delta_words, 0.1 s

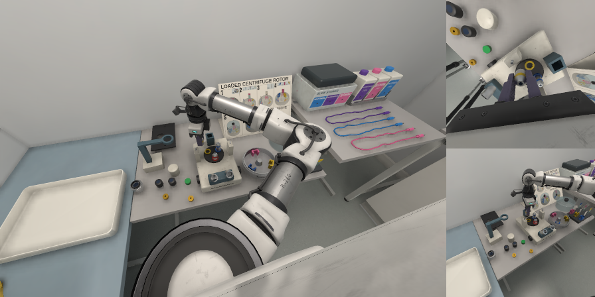R -97 494 453, -1 100 0, 10 0 99, 22. Base. Head -17 50. Camera 1449, 0 77 64, 100 0 0

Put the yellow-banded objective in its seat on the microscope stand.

R right 18 down 37 away 19 ccw 8 close 22 B500500500 E501500
